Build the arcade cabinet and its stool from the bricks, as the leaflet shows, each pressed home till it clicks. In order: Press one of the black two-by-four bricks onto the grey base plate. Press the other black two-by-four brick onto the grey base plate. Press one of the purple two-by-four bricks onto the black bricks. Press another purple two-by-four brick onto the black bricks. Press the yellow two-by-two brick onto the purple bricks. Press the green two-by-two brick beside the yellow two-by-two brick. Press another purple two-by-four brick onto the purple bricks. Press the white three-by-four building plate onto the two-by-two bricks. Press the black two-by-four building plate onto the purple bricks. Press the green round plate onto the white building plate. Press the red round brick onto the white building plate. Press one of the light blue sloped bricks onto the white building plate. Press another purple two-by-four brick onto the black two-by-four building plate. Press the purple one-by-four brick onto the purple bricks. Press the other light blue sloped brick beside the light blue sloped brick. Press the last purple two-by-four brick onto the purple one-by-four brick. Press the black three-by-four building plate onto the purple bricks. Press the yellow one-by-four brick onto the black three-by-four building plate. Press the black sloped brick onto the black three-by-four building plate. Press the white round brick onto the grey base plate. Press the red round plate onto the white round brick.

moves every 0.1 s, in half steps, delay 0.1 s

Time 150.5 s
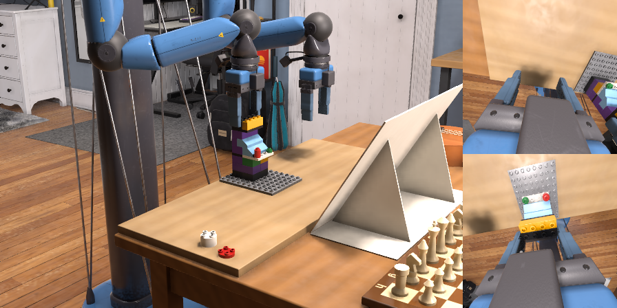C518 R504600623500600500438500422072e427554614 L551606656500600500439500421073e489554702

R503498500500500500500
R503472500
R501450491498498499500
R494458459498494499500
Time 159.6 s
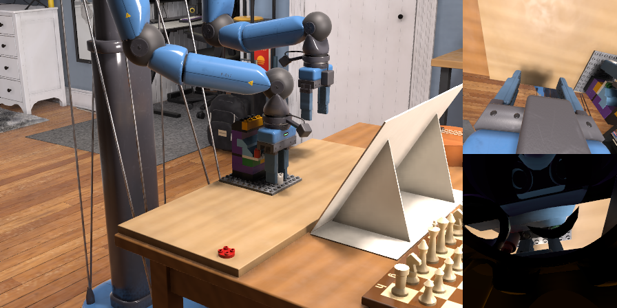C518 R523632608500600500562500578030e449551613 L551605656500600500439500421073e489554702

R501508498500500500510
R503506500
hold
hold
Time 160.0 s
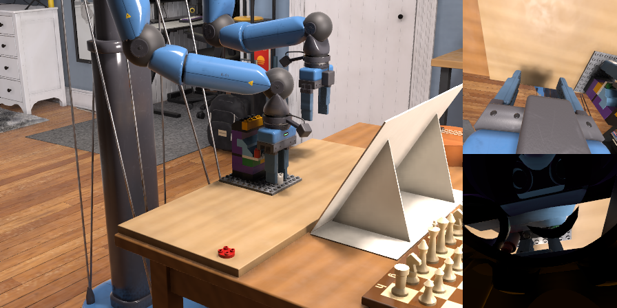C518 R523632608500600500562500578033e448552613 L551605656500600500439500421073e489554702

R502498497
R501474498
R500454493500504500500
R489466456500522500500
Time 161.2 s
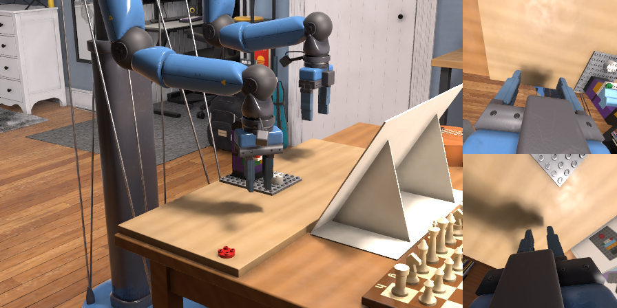C518 R508623564501600501599499512028e444552603 L551605656500600500439500421073e489554702

R466500378499560502500
R464502377499560502500
R465504380499558502500
R467506387499556502500
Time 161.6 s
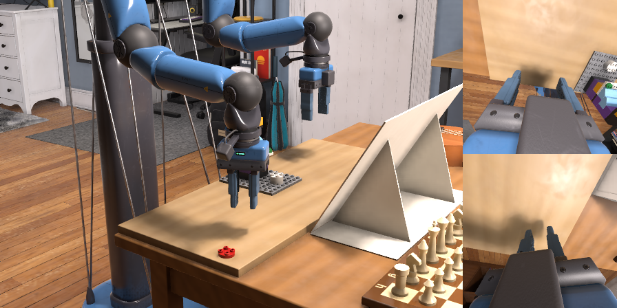C518 R501622541501600501596500473028e447550594 L551605655500600500439500421073e489554702

R471508399499550502500
R480518425497536500500
R487524452497522500500
R494518477499510502500
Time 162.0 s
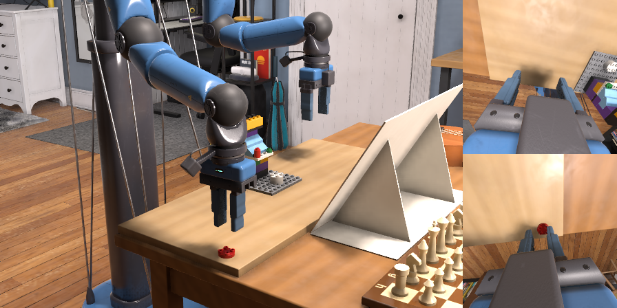C518 R494623520501600501580500441028e451544581 L551605655500600500439500421073e489554702

hold
hold
hold
R504518498
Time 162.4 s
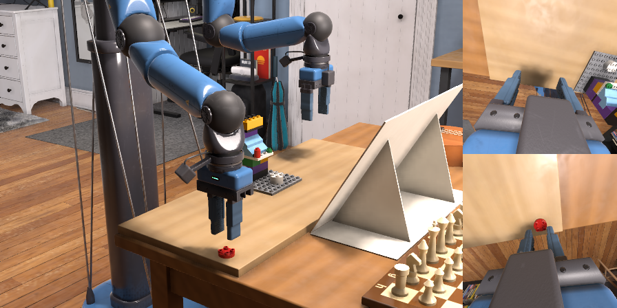C518 R493625518500600500578500437028e452543579 L551605655500600500439500421073e489554702

R505532496
R505538496
R504536498
R502528497
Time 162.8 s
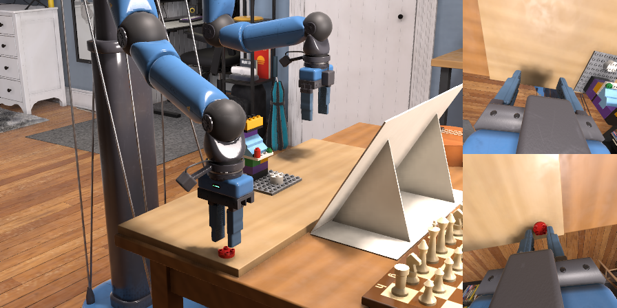C518 R494630518500600500578500437028e453542577 L551605655500600500439500421073e489554702

R502522497
R503516495
R503512495
hold
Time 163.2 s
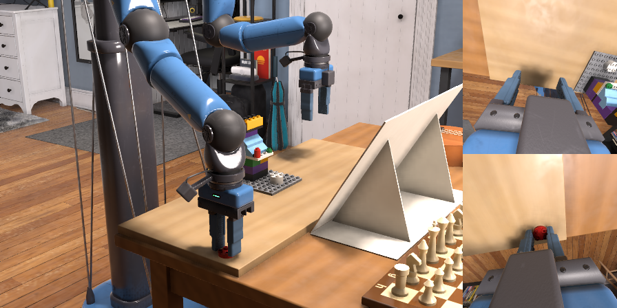C518 R494634518500600500578500437028e455540575 L551605655500600500439500421073e489554702

hold
R502508497500500500472
hold
hold
hold
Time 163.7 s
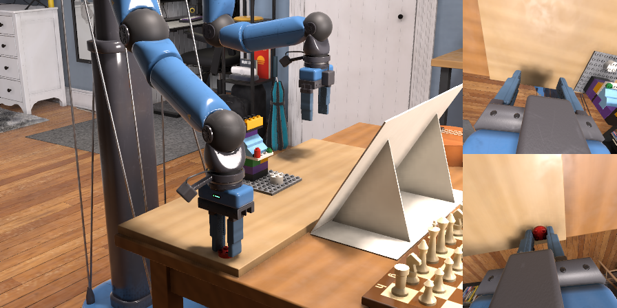C518 R494634518500600500578500437028e454540575 L551605656500600500439500421073e489554702

hold
hold
R504472501
R507436507500496500500
R513426534502482501500
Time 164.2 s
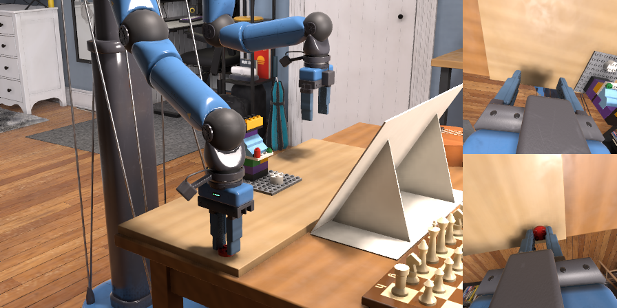C518 R494631518500600500578500437025e453542577 L551605655500600500439500421073e489554702

R521436564502468501500
R530458592502454501500
R538480612502442501500
R541496619502438501500
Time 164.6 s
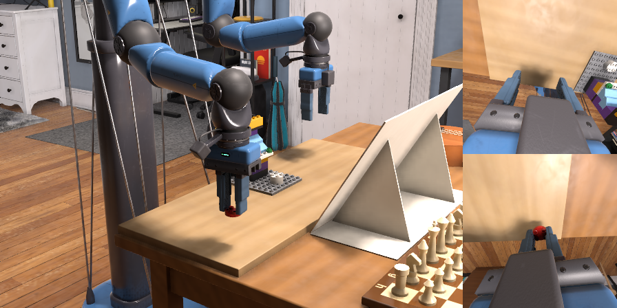C518 R498616531500600500590500456025e448548589 L551605655500600500439500421073e489554702

R543504620500438500500
R543508620501438498500
R540510621503438500500
R540514621503438500500
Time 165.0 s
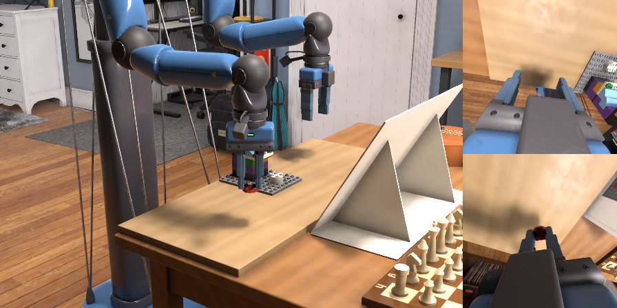C518 R507616557500600499600500501025e444552602 L551605655500600500439500421073e489554702

R541516622502438501500
R541518622502438501500
R541518619503438500500
R538520612503442500500
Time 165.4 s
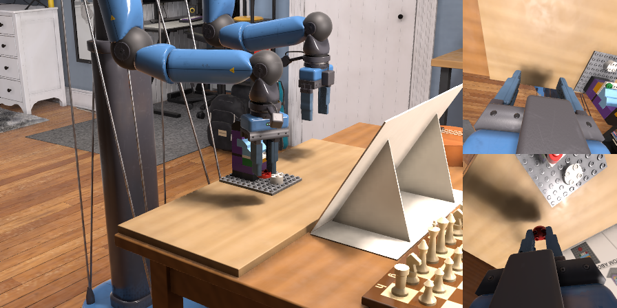C518 R516618587499600499586501551025e443553610 L551605655500600500439500421073e489554702

R535524603501448498500
R528530576501462498500
R515532545503476500500
R508522520
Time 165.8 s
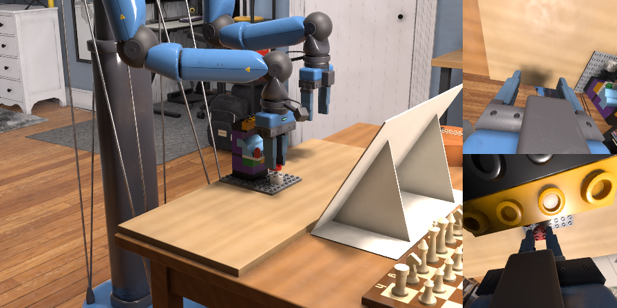C518 R522623605500600499566501575025e445552612 L551605656500600500439500421073e489554702

hold
R503504500500500500500
hold
R503504500
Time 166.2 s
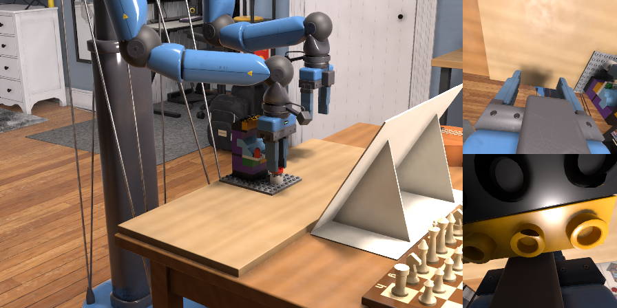C518 R523625608500600500562500578025e446552613 L551605655500600500439500421073e489554702

R503506500
R503508500
R503512500
R503514500
hold
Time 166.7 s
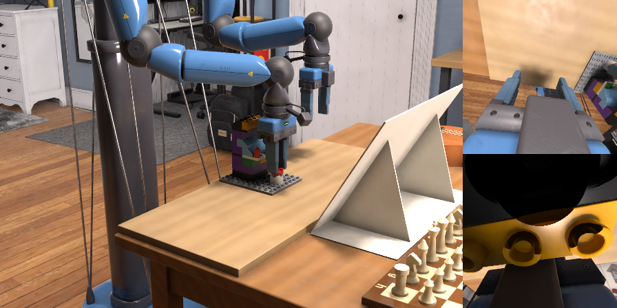C518 R523626608500600500562500578025e447552613 L551605655500600500439500421073e489554702

hold
R504512498
R504516498
R503518500
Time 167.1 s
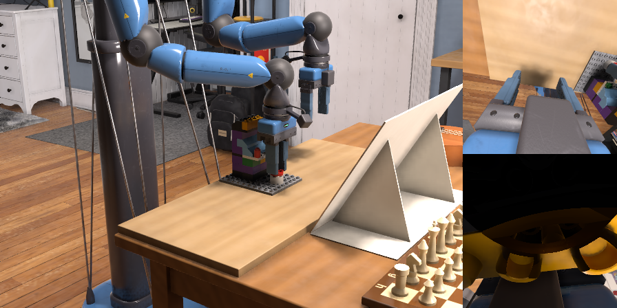C518 R523627608500600500562500579025e447552613 L551605656500600500439500421073e489554702

R504520498
hold
R501516498
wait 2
R503510500
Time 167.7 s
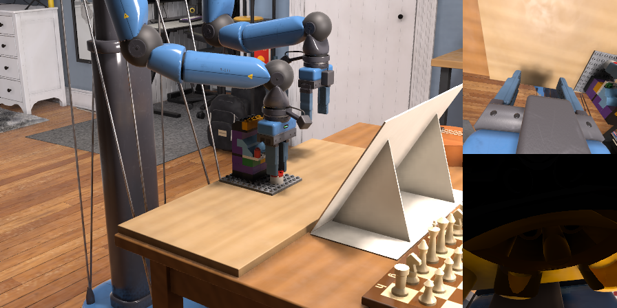C518 R523627608500600500562500579025e447552613 L551605656500600500439500421073e489554702

R503506500500500500510
hold
hold
hold
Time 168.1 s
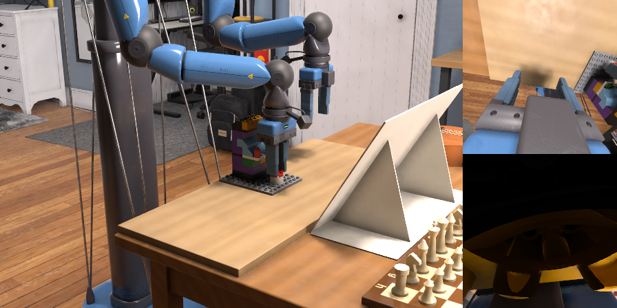C518 R523627608500600500562500579026e447552613 L551605655500600500439500421073e489554702

R501506498
hold
R502500497
R501490498
R500476497
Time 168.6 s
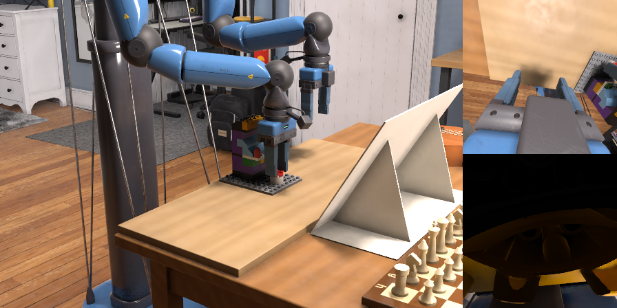C518 R523627608500600500562500579035e447552613 L551605655500600500439500421073e489554702

R494454491500508500500
R483436479500522500535
R461436455502540501500
R438446435500554503500
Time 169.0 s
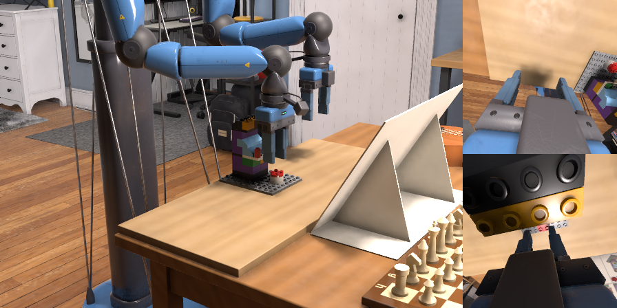C518 R521617606501600500568500574035e443553613 L551605656500600500439500421073e489554702

R425458423499556502500
R421466418499552502500
R419476416499546502500
R419484416499540502500
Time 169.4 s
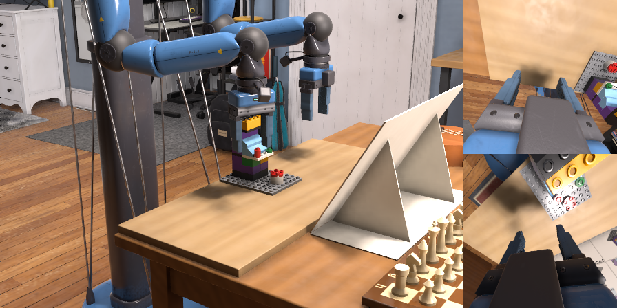C518 R503605588500600500593500538070e428554614 L551605655500600500439500421073e489554702

R424494420500530503500
R433502428499522502500
R449512447499514502500
R466520464
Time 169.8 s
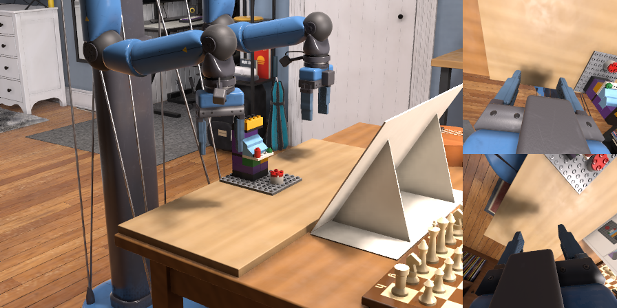C518 R487603572500600500598500517070e424554617 L551605655500600500439500421073e489554702

R485516480
hold
R501504498
hold
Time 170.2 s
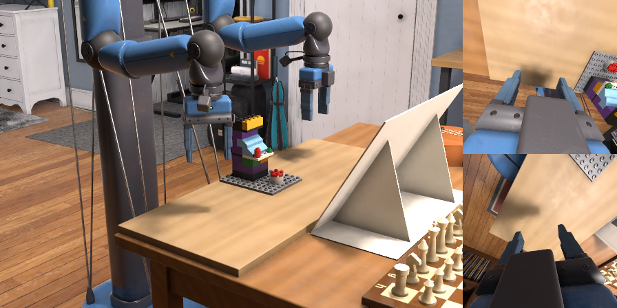C518 R484605569500600500599500516070e424554617 L551605655500600500439500421073e489554702

hold
hold
hold
hold
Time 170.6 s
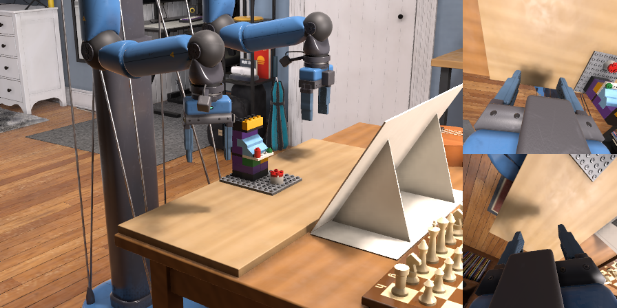C518 R484605569500600500599500516070e423554617 L551605655500600500439500421073e489554702

hold
hold
hold
hold
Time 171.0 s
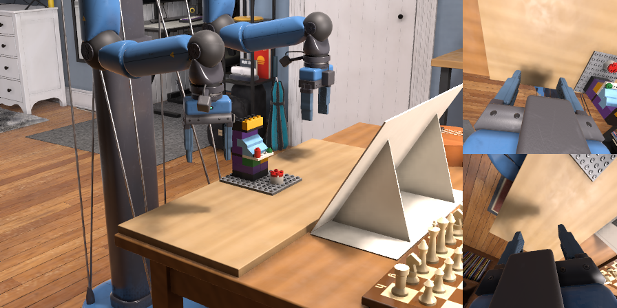C518 R484605569500600500599500516070e423554617 L551605655500600500439500421073e489554702

done
